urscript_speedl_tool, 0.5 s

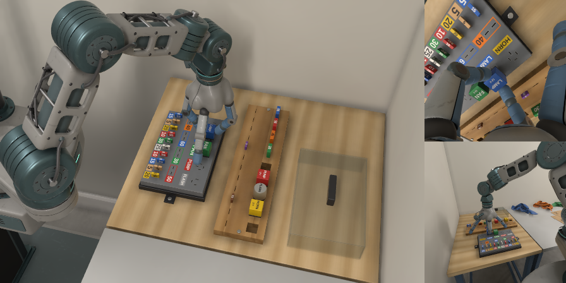R 0 958 888, 0 100 0, 97 0 -25, 24, tips 0 -22 158, 112 0 148, 0 22 158, -111 0 148. Base. Camera 1833, 1 75 66, 100 -1 0

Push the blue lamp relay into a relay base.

speedl(in_tool([0.001, 0.000, 0.011, 0.00, 0.00, 0.00]), a=5)
rq_move(246)
set_thumb([0.000, 0.063, -0.047])
set_index([-0.015, 0.000, 0.010])
set_middle([0.000, -0.090, -0.082])
set_ring([0.014, 0.000, 0.008])
set_base([0.000, 0.000, 0.000])
